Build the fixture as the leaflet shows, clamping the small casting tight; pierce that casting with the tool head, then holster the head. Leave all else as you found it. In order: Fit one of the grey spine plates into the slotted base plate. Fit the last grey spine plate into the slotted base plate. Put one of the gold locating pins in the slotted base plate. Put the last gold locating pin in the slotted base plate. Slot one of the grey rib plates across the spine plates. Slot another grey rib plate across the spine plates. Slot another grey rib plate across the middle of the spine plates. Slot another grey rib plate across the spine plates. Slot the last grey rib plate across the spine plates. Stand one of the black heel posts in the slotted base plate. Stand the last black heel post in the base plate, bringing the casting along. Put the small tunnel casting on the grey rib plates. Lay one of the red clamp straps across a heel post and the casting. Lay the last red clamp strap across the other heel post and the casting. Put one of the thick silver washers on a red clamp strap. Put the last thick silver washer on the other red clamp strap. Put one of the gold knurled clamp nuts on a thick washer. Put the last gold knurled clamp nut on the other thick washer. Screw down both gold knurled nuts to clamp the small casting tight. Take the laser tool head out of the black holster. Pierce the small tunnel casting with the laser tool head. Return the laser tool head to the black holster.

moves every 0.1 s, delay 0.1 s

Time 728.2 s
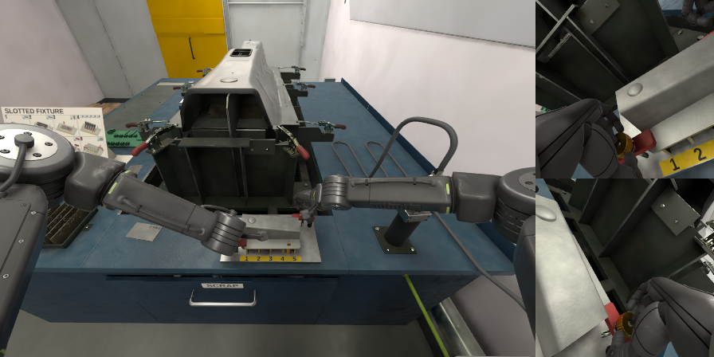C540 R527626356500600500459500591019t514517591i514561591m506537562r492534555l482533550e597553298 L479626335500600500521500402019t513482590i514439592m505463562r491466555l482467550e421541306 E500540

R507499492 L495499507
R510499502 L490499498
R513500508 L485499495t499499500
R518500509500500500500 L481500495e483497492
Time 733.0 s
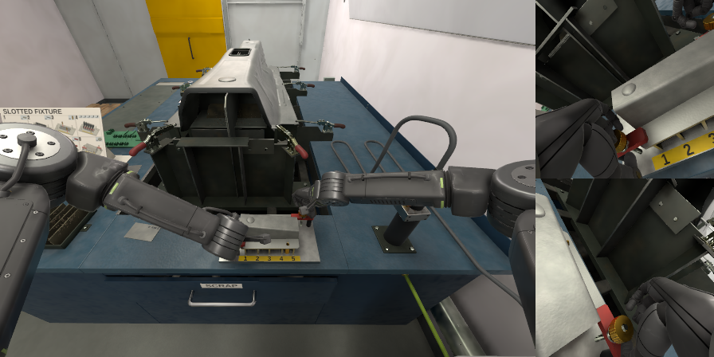C540 R526626358500600500459500591020t502516591i514561591m506537562r492533555l482533550e593551299 L479626332500600500522500402019t513482590i514439591m505463562r491466555l482467550e419541306 E500540

R506499483t514504498 L488499517i500499500
R512500497t502500500 L489499504
R516500506t497498501 L486499496i500499501e487497494
R517500508t495498501 L482500495t496497499e486497493
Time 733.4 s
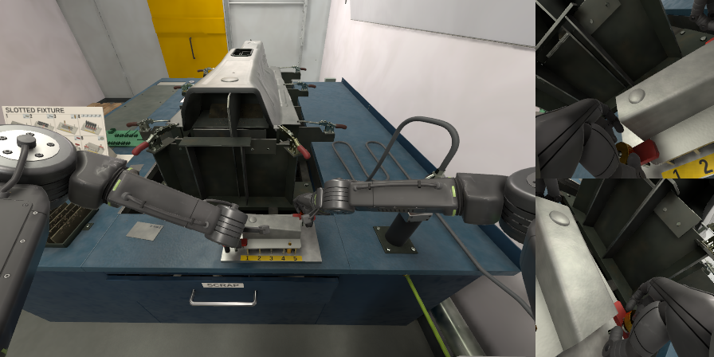C540 R529626354499600500458500591018t518519589i514562592m506537562r492533555l482533550e598552297 L477626337500600500522499402021t518485591i514439591m505463562r491466555l482467550e418541305 E500540

R520500507 L479500497e484497492
R516500505i499495499 L480500496t492496499e484498492
R507499508i499494499 L485500492t490495498
R495498510 L492500489t488493498
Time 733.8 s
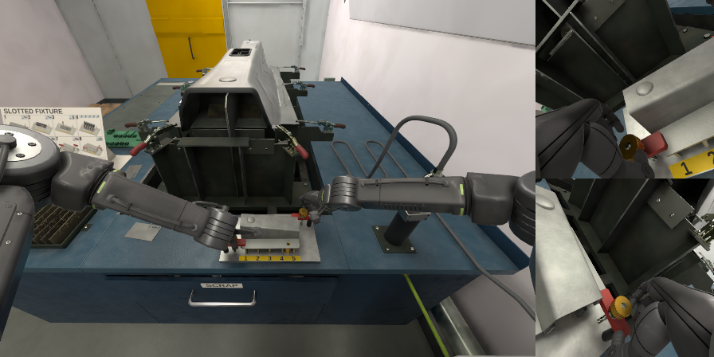C540 R534626356499600500459500591019t514517590i514562591m506537562r492533555l482533550e599551295 L472626336500600500522500402023t523487592i514439592m505463562r491466555l482467550e412540303 E500540

R484499505i499500500 L506500493t489493497
R483499498i500501500 L516500497t496498499
R488499495 L515499499t501501501
L509499499
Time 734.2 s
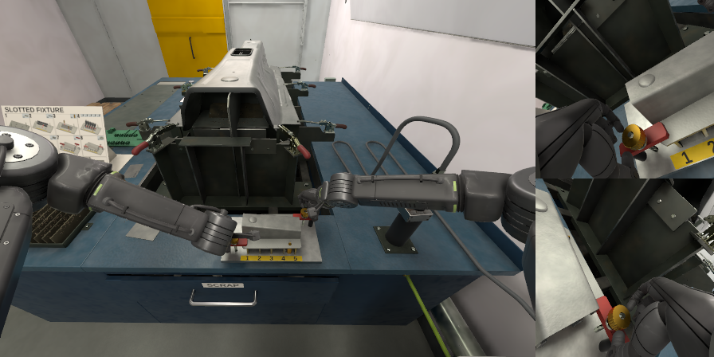C540 R531626358500600500459500591019t514517590i514561591m506537562r492533555l482533550e598552297 L475626334500600500522500402016t510480589i514439592m505463562r491466555l482467550e417541304 E500540

Lt503502501
hold
hold
hold
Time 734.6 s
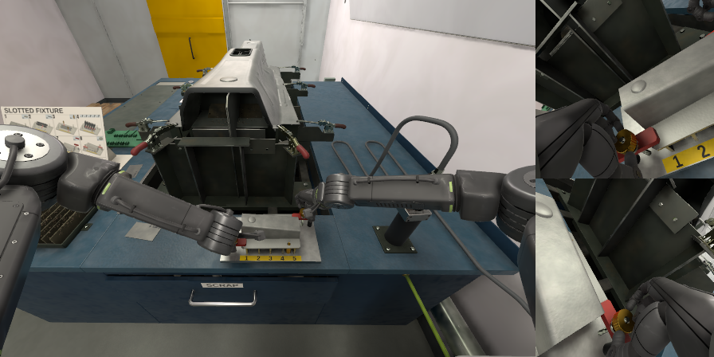C540 R530626357500600500459500591019t514517590i514561591m506537562r492533555l482533550e597552297 L476626334500600500522500402018t514482591i514439592m505463562r491466555l482467550e417541305 E500540

hold
hold
R501500498
hold
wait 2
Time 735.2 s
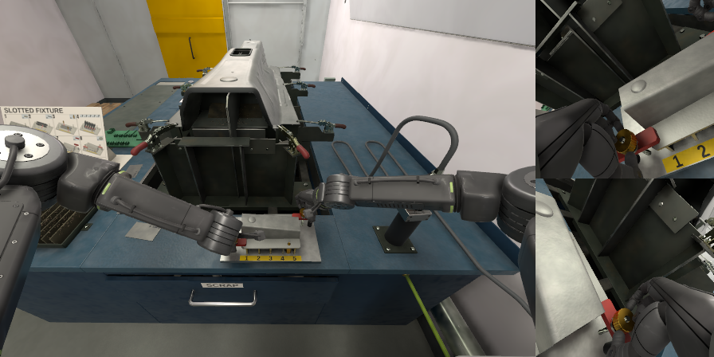C540 R530626357500600500459500591019t514517590i514561591m506537562r492533555l482533550e597552297 L476626334500600500522500402018t514482591i514439592m505463562r491466555l482467550e417541305 E500540

R499499499500488500500 L499499499500498500500
R499500499500475500500e496489502 L499499499500496500500
R499499500500464500500 L499500499501494500500
R499498501501459500500e499504501 L499500499501493500500
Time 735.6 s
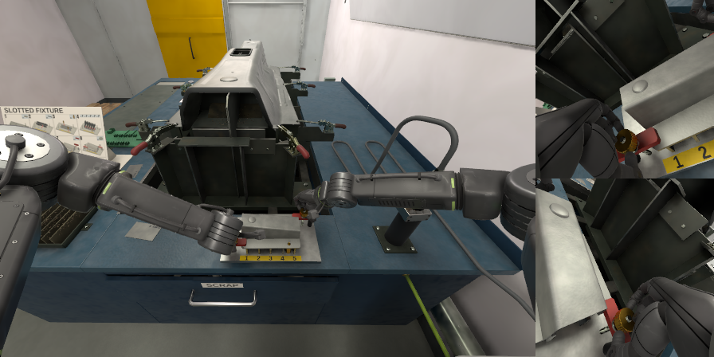C540 R530626357500600499439501579019t514517590i514561591m506537562r492533555l482533550e597549297 L476625334500600500525500403018t514482591i514439592m505463562r491466555l482467550e417541305 E500540

R498497501501459501500t500501500 L500500499501493500500e508497503
R498498500501462501500 L500499500500494500500
R499498499501473501500 L500499500500496500500e509494502
R499498499501485501500
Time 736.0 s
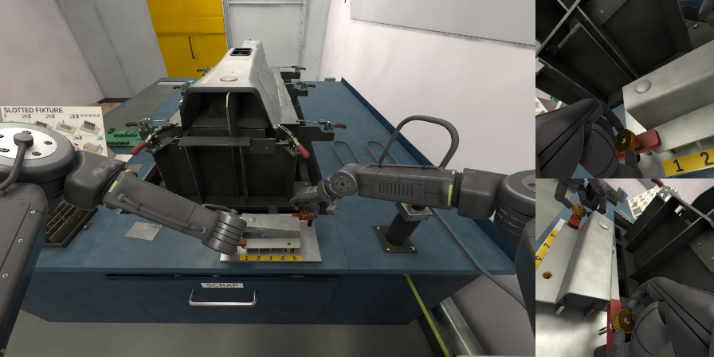C540 R529625358500600500411500546018t514518590i514561591m506537562r492533555l482533550e597555297 L475625334500600500532500405018t514482591i514439592m505463562r491466555l482467550e420540305 E500540

hold
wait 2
R500500499
Rt500499500i501495500 L500500499t500495500i500505500
R500500498 L500500498500499501500
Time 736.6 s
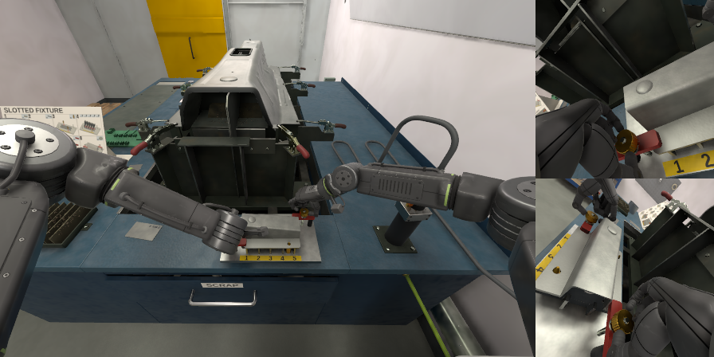C540 R529626358500600500409500542018t514518590i514561591m506537562r492533555l482533550e597557297 L475626334500600500533500406018t514482591i514439592m505463562r491466555l482467550e420539306 E500540

R500500498i500495500 Li500505500
R500500498499500500500i500495500 Lt500499499i500503499
R500500499t500506499i500495498 Lt501489496i502513494m500500498r500500498l501500498
Rt501515496i502488494m500500498r500500498l500500498 Lt502480490i504520487m500500497
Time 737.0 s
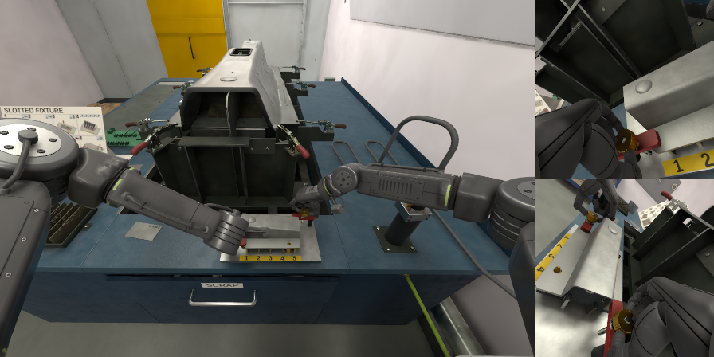C540 R529626357500600500409500542016t514517590i514555592m506537562r492533555l482533550e597557297 L475626334499600500534500406014t514479591i514443592m505463562r491466555l482467550e421540306 E500540

Rt502523491i504482488m500500497 Lt503476488i505522485r500500497
Rt503524489i505479486r500500497l501500498 Lt503475487i505524484m500500497l501500498
R500499499500507499500t503525488i505477485m500500497l501500498 L501499499500505500500r500500498
R500500499500522499500t503525487i505477484r500500498 L500500500500514500500m500500497r500500498l500500498
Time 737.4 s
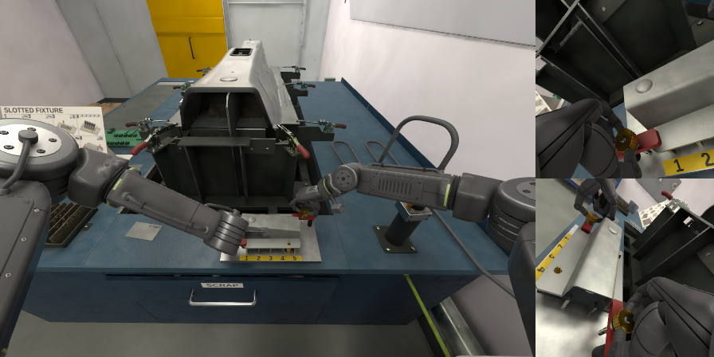C540 R529626357500600499409500542012t514521591i515555592m506537559r492533553l483533548e597557297 L475626334499600500533500406012t514478591i515443592m505463558r491466552l483467547e421539306 E500540

R500500499500536499500m500500497r500500498l500500498e499475500 L500500500500522500500r500500498l500500498
R500501498500545500500r500500498l500500498e502490499 L500500500500528500500e477500490
R500501498500550501500 L501500500500532500500m500500498r500500498l500499498e469508487
R501500499501550501500t507525486m500500498r500500498l500501498 L502500500500532500500e465515485
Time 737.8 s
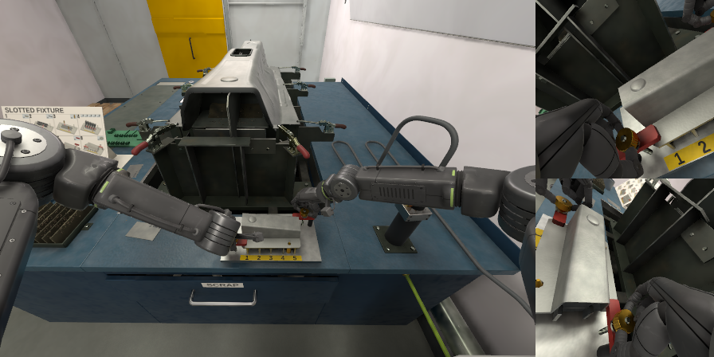C540 R530626357501600499433502574012t510522591i516556592m506537556r492533550l483533545e598552297 L476626334499600500508500400011t518477591i514444592m505463556r492467550l482467545e414540303 E500540

R501500500502537501500e498514502 L502500499500523500500
Lm500499498r500499499l500499499
Rt511524486i503477484m500501498r499501499l500501499
hold
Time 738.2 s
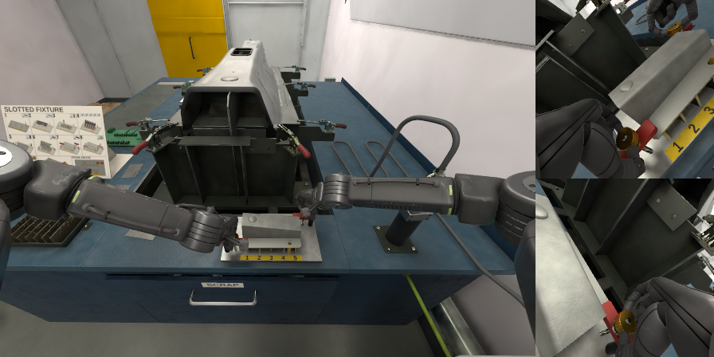C540 R530625357500600500466500594011t506522591i516556592m506537554r492533549l482534544e598554297 L476625334499600500484500401011t519477591i514444592m505462553r492466549l482466544e408542300 E500540

hold
R501500499500500500500t513523486i503478485r500501499l500501499 L501499499500500500500t496478487i505523484r500499499l500499499
hold
hold
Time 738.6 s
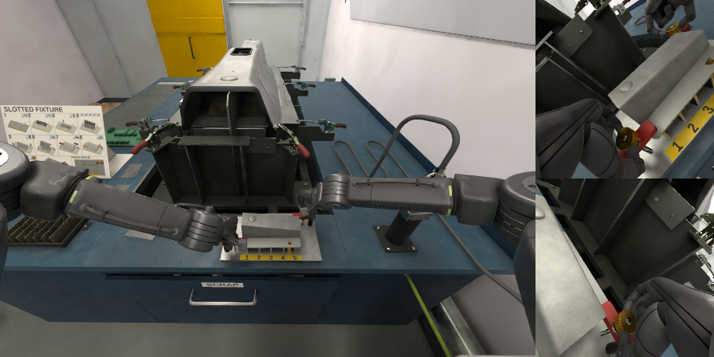C540 R529625357500600499465500594012t507522591i516556592m506538553r492535547l482535543e598554297 L475625334500600500484500401011t519477591i514444592m505462553r492465548l481465543e407542300 E500540

hold
Rt513523486r500501500
R500499499500500500500
hold
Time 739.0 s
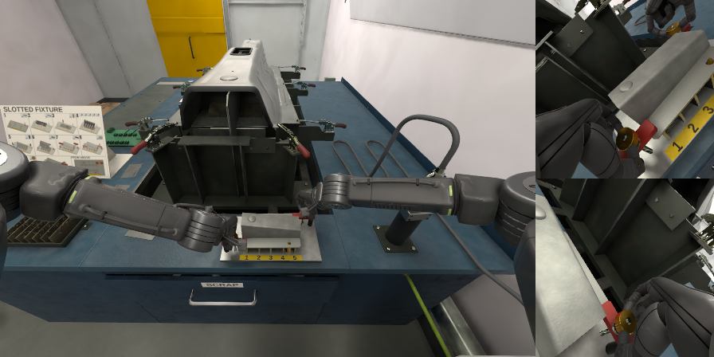C540 R529625357500600499465501594012t508522591i516556592m506538553r492535547l482535543e598554297 L475625334500600500484500401011t519477591i514444592m505462553r492465547l481465543e407542300 E500540

hold
hold
Rt510516493i502484492 Lt498485493i504517491r500499500
Rt502504499i500496499 Lt499496499i501505499r500499500
Rt500499500i500501500 Lt500501500i497500500r500501500
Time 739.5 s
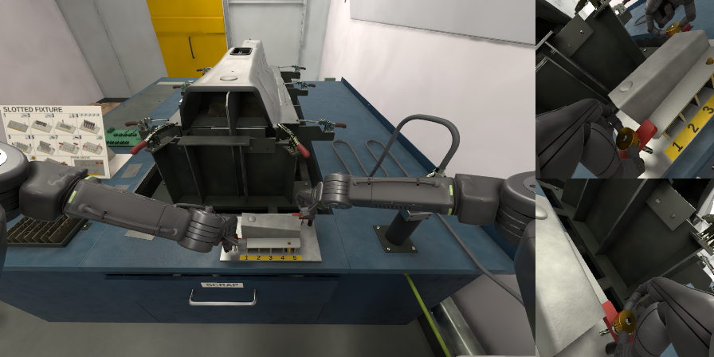C540 R529625357500600499464501593012t508522591i515556593m506538553r492536547l482535542e598554297 L475625334500600500484500401012t519477591i521444593m505462553r492464547l481465543e407542299 E500540

Rt500498500i500502500 Lt501501500i493498500r500501500
R500500499t500498500i500502500 L499500499t501502500i498498500
Rt500497500i500503500 Lt501503500i499497499
Rt499496500i499504500 Lt500504500i498496499
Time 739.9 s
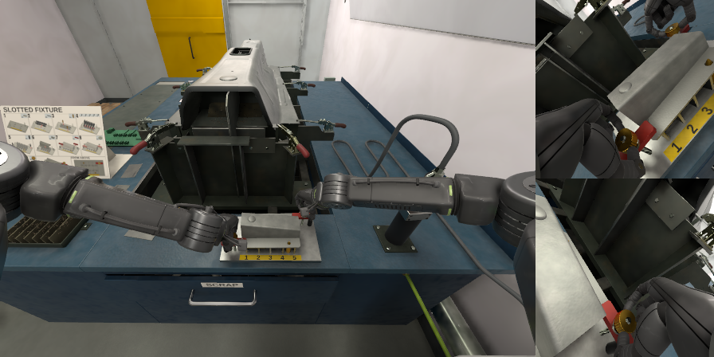C540 R529625357500600499465501594015t508520591i515558593m506538553r492536547l482535542e598554297 L475625334499600500484500401015t519479591i515442593m505462553r492465547l481465543e407542300 E500540

Rt501498499m500499502r500500501l500500501 Lm500500501r500500501l500500501
Rt504499499i499501499m500499505r500500503l500499503 Lt497501500i499499500m500501504r500500503l500501503
Rt505501499r500499503l501497504 Lt496500500m500500505r500501503l501503503
R500499499500497500500t504501500m500500505r500498505l500499503 L500499499500498500500t496499499m500500505r500501506l500501503
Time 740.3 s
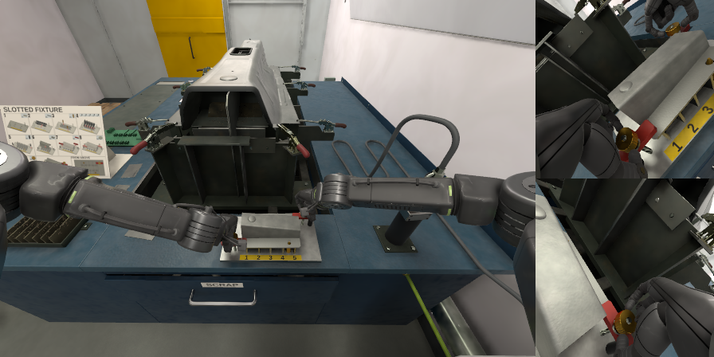C540 R529625357500600499465501594019t510517591i514561592m506537556r492535549l482535544e598554297 L475625334499600500484500401019t517483591i514438592m505463555r492465549l481465544e407542300 E500540

R501500500500486500500t503501500m499500505r500500503l501498503 L502500499500490500500m500500505l501502503e503510504
R502501501500473500500r500500503 L503500499500482500500m500501504
R502501501500462500500t501500500r500500502l501499502 L503500499500475500500t499500500m500501503r500500502l501501502
R502500501501456500500m500500501 L502499499501472500500e522505513
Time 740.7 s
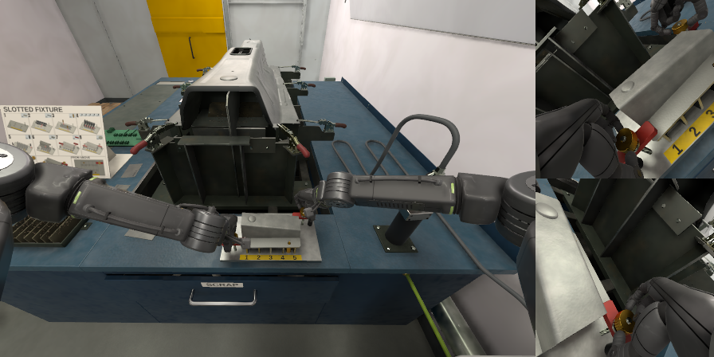C540 R530625357500600499447501585018t513518591i514561592m505537562r492534553l483532548e599553296 L476625334500600500497500400018t514482590i514439592m505463561r492466554l482468548e410545302 E500540

R501498502502456501500r500500502l500500501 L502500498501472500500l500500501e528496514
R500498501502459502500 L501500498501475500500e529488512
R500498500501472502500r500500501 L501499499500483500500
Rl500501501 L500499499500491500500l500499501
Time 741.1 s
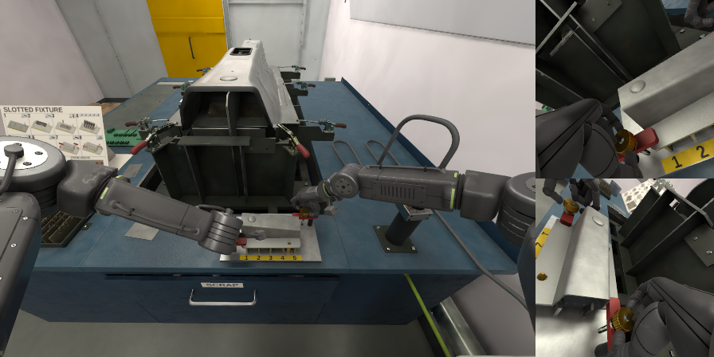C540 R530625358500600500413500550018t513518591i514561592m505537562r492534555l482532549e598557296 L476625334500600500528500404018t514482591i514439592m505464562r492466555l482468549e418543305 E500540

L500499499
R498499498500498500500
hold
hold
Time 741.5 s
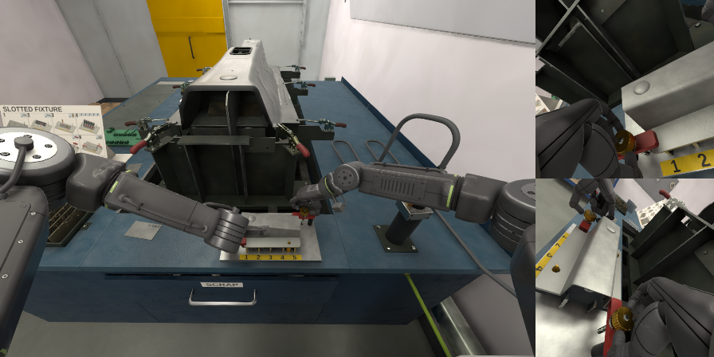C540 R530625358499600500410499543018t513518591i514561592m505537562r492534555l482533550e598558297 L476624334500600500533500406018t514482591i514439592m505464562r492466555l482467550e419542306 E500540

hold
R499499499500500499500t501505500i500495500 L498499499t501495500i501506500e502494500
R499499498 L497499499e504491500
Ri501495500 L497499499i501506500
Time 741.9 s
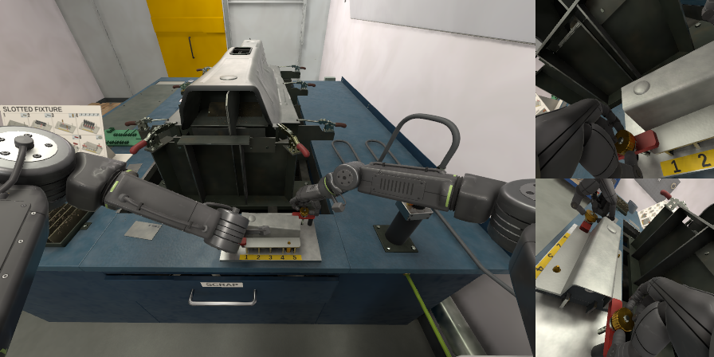C540 R530625358500600500409500542014t514520591i514558592m505537562r492534555l482533550e598557297 L476625334500600500533500406014t514479591i514442592m505464562r492466555l482467550e419541306 E500540

R499499498t500499499i500499499 L498499499500500501500t500498499i501505498
Rt501509496i502490495m500500499r500500499l500500499 Lt500488495i502513493m500500498r500500498l500500498
Rt502518492i503482490m500500497r500500497l500500498 Lt501479489i504521486m500500497
Rt503521490i504480488 Lt501481491i504518489r500500497l501500498
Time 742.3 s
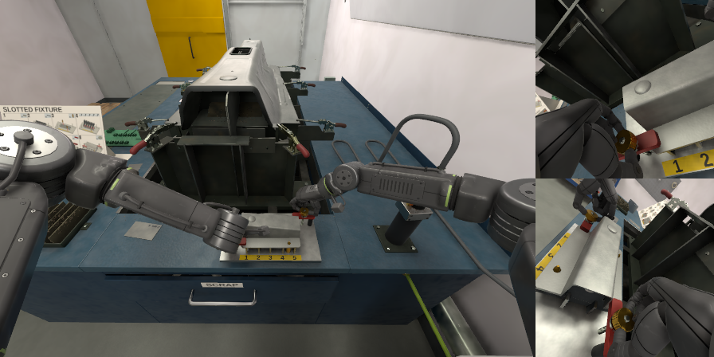C540 R530625357500600500409500542013t513521590i514556591m505537561r492534554l482533549e598557297 L476625334499600500533500406013t515479591i514444592m505464560r492466554l482467548e420540305 E500540

R499499499500502499500t502517493i503484492m500500497l501500498 L499499499500502500500m500500497l501500498
R499499499500516499500t502512496i502488495m500500497r500500498l501501498 L499499499500510500500t501478489i504520487r500500498
R500499499500531499500r500500498 L499499499500520500500t502476487i505522485m500500497r500500498l500500498
R500500498500543500500t503515494i503485493m500500497r500500498l500500498e500485500 L499499499501527499500r500500498l500500498
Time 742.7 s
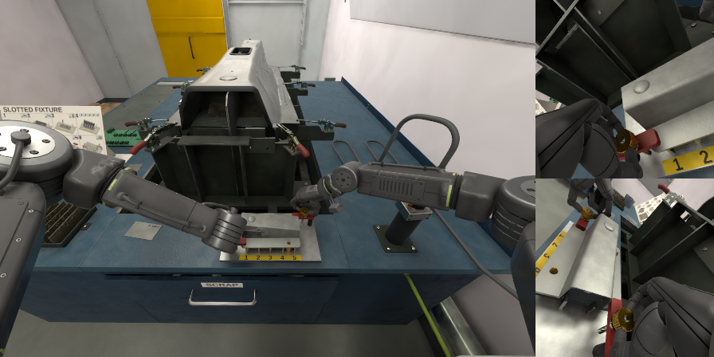C540 R530625358502600499417502556012t512521590i514556591m505537557r492534551l483534547e598554297 L475625334499600500524500403012t517479591i514444592m505464557r492466551l483467546e418540305 E500540

R499500497500550500500t504518492i503484491r500500498l500500498e502502499 L500500500501532499500m500500497r500500498e470506487
R499499498501553501500t506520490i504482489m500500498r500500498 L501500500501534499500r500500498l500500498e464515484
R500498500502542501500t507522488i504479487m500500498r500500498l500500498 L500499500500526500500
Rt509523487i505478486 L500499499501515500500t496477487m500499498r499499498l500499499
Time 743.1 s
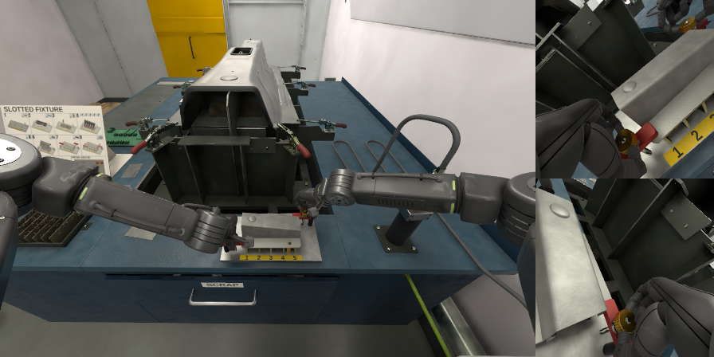C540 R530625357501600498459502591011t507522590i515556591m505537554r492534549l482534545e599555297 L476625334500600500488500401012t521478591i514444592m505464554r492467549l482467544e408542300 E500540

R501499500502510500500t511523487m500501498r499501498l500501499
R501499500t512523487l500501499
hold
Lt494478487r500499499l500499499
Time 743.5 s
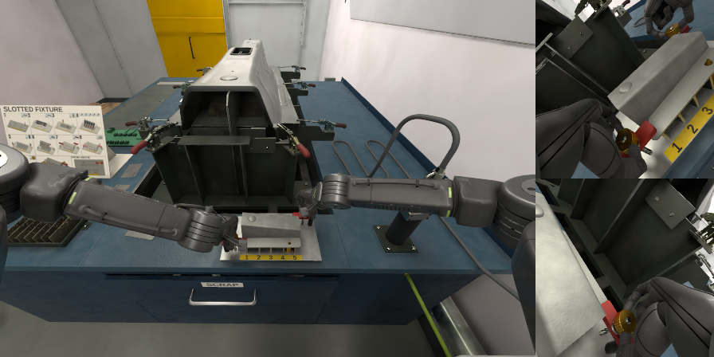C540 R530625357501600500466500594011t506523591i516556592m505538553r491535547l482535543e598556297 L476625334500600501483501401012t521477591i514443592m505463553r491465548l482466543e407543300 E500540

Rt508514495i501487493 Lt497487494i503514493
Rt501501500i500498500 Lt499499500i500502500r500501500l500501500
Rt500499500i500501500 Lt500501500i500499500r500501501l500501501
Rt500498500i500502500 Lt500502500i500498500
Rt500497500i500503500 Lt500503500i500498500
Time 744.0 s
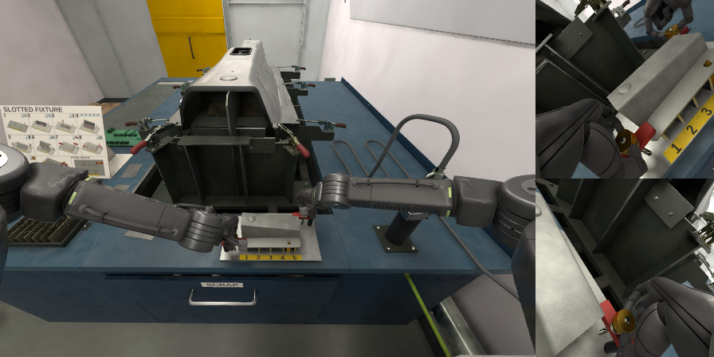C540 R530625358501600500467500594013t506522591i516557592m505538553r491535547l482535543e598556297 L476625334500600501483501401014t521479591i514442592m505463553r492466548l482466544e407543300 E500540

Rt500497500i500503500 Lt500503500i500497500
Rt499497500i500503500 Lt500503500
Rt503498500i499502500m500499504r500499503l500499503 Lt497502500m500501504r500500502l500500501
Rt505499500i498501500m500500505 L500500499t495501499i500499499m500501506r500501502l500500503
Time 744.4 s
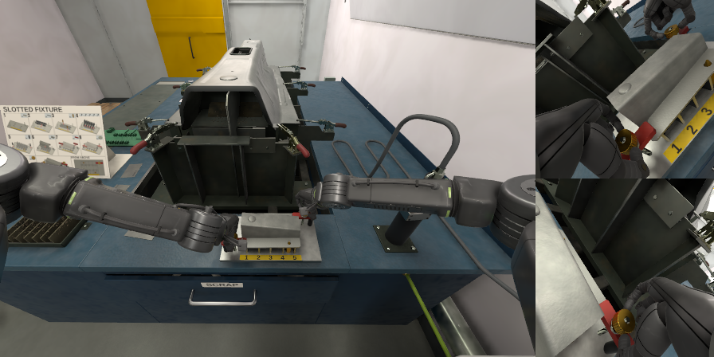C540 R530625357501600500467500594018t506518591i516560592m505537553r491535548l482534544e598556297 L476625334500600501483501401018t521482591i514439592m505463554r492466549l481466544e407543299 E500540

Rt506500500m500500505r500499506l501498503 Lt494500499m500501506r500500505
R500499499500494500500t505500500m500500505l501499504 L500500499500496500500t496500500m500500505r500500503l501502503
R500499499500482500500m500500504 L500499499500488500500t497500500m500500504l501501503
R500499499499468500500m500499504r500500502 L500499499499480500500r500500502
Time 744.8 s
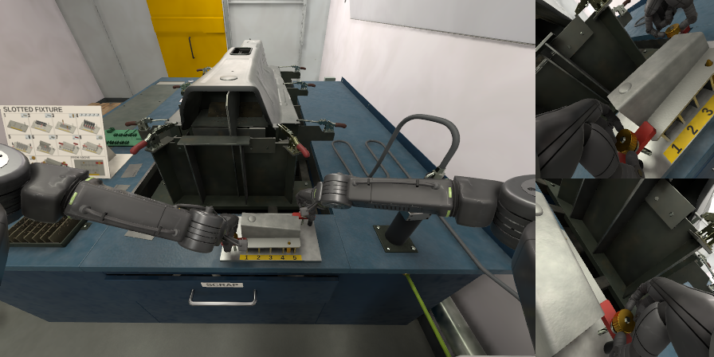C540 R530625357501600500460501592018t512518591i514560592m505537560r491533554l482533549e598555297 L476625334500600500488500401018t515482590i514439591m505464561r492466553l482468548e407543300 E500540

R500499499499458501500l500500501 L501499499500473500500
R501498501500454501500t501500499m500500501r500500501l500500501 L501500498500471500500r500500502l500500501e522505513
R500497502501455502500 L501500498500471500500l500500501e529495514
R499498501501462502500t501500500 L501500498500476500500e529488512
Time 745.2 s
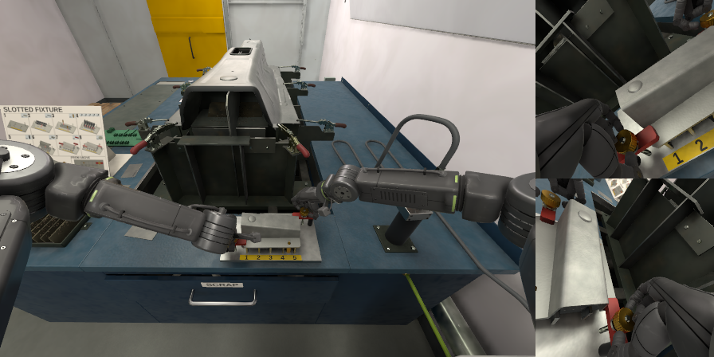C540 R530625358501600499421502561018t513518590i514560592m505537562r491533555l482533550e599555296 L476625334501600500520500402018t514482590i514439591m505464562r492467555l482467550e414545304 E500540

R499498499501475502500 L500499499500485501500
hold
hold
hold
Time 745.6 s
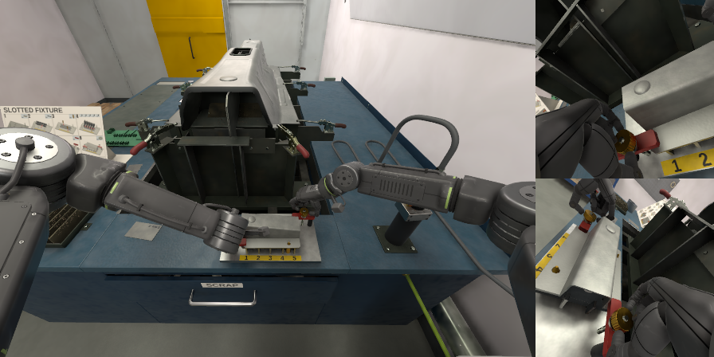C540 R530625358500600500409500542018t514518591i514560592m505537562r491533555l482533550e598559296 L476625334500600500533500406018t514482590i514439591m505464562r492466555l482467550e419542306 E500540

hold
R499500499t500502500i500498500 Lt500499500i500501500e502498500
R498500499t500505500i500494500 L499500500t500495500i500505500e503495500
R498500498500500499500 Le503495500
Rt500499500i501495500 Li500505500
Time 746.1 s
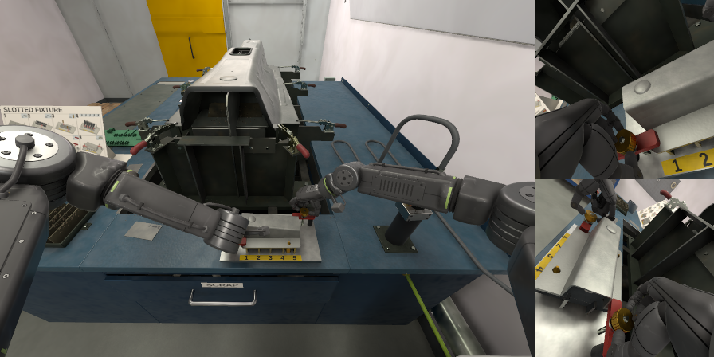C540 R530625358500600500409500543015t514520591i514557592m505537562r491533555l482533550e598558296 L476625334500600500533500405014t514480590i514442591m505464562r492466555l482467550e420541306 E500540

Rt501509496i502491495m500500499r500500499l500500499 Lt500502500i500501500
Rt502519492i503483490m500500497r500500498l500500498 Lt501492497i502509496m500500499r500500499l500500499
Rt503521491i504483489r500500497l501500498 Lt502482492i504517490m500500497r500500498l501500498
R500499499500503500500t503516494i503487493m500500497l501501498 L500499498500501499500t503475488i505522486r500500497
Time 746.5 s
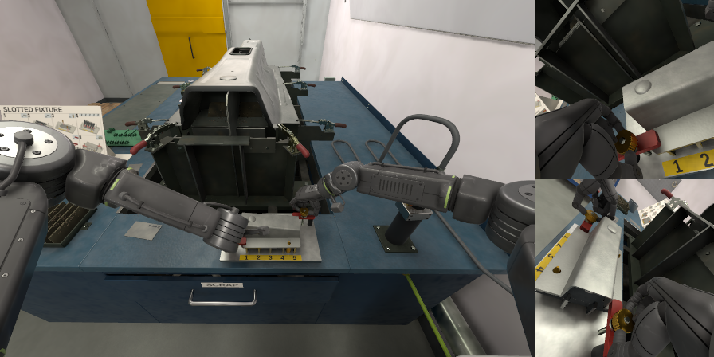C540 R529625357501600500409501542013t513520590i514555592m505537560r491534554l482533548e598558297 L476625334500600500533500405013t514480590i515444591m505464561r492466555l482467549e420540305 E500540

R500500499500517500500t503518493i503484491m500500497r500500498l501501498 L500499499500510499500t502478490i501520488m500500497l501499498
R500500499500534500500t503520491i504482489r500500498 L499500500500521500500t503476487i498521486m500500497r500500498l501500498
R499500498500547499500t504523488i505479486m500500497r500500498l500500498 L497500499500530500500r500500498l500500498
R499500498500554500500t505524488i505478485r500500498e502507499 L497500499500535500500m500500497r500500498l500500498e467508485
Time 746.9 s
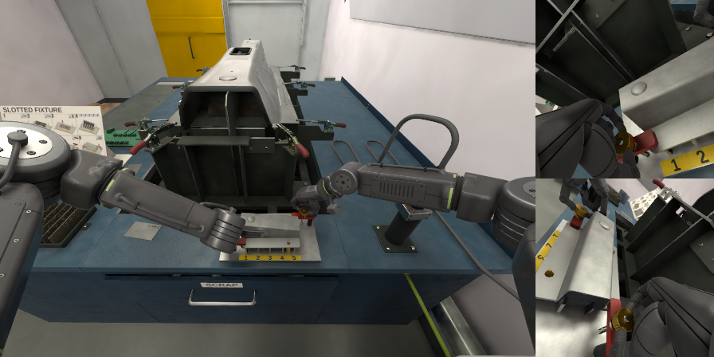C540 R529625358501600499422501562012t511522590i514556592m505537557r492534551l483533546e598553297 L476625334500600500519500402012t514479591i516444592m505464557r492466552l483467547e415539304 E500540

R499499499501553501500m500500498r500500498l500500498 L497500499501533500500i504522485r500500498l500500498e465516484
R499498500502538501500t510523488m500500498r500501498 L497500499501523500500
Lm500499498r500499498l500499498
R500499500502508500500t514523487m500501498r500501499l500501499
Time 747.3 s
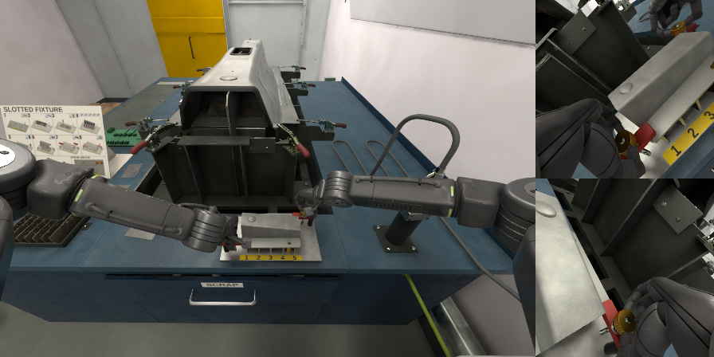C540 R530625357500600499464501593010t504523590i516555591m505537554r492534549l482533544e599557296 L476625334500600500485500401011t520478591i514444592m505464555r492467550l482467545e407543300 E500540

R501499500501503500500
hold
R500499500t514522489i502479486r500501499 Lt498479490i505521487m500499499r500499499
Rt507510496i500490495 Lt498490496i502510495m500500499
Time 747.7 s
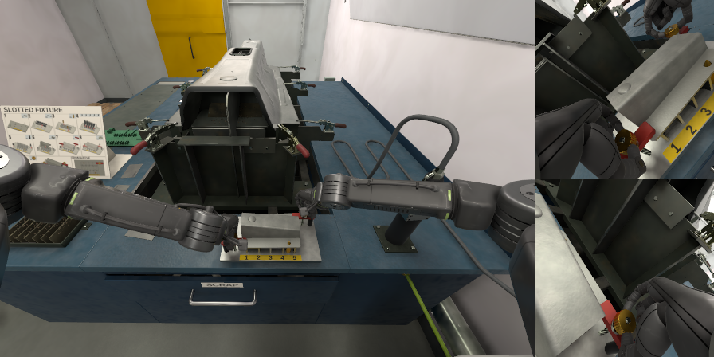C540 R530625357500600500467500594010t504523590i517555592m505538553r492535548l482534543e598558297 L476625334500600500483500401012t520477591i514444592m505462553r492465548l482466543e407543300 E500540

R500499500t500499500i499500500r500499500 L499500500t500501500i500501500m500500501r500501500
Ri499501500r500499501 Li500499500m500501501r500501501
Rt500498500i500502500 Lt500502500i500498500
Rt500497500i501503500 Lt499503500i500497500
Rt499496500i500504500 Lt499504501i500496500
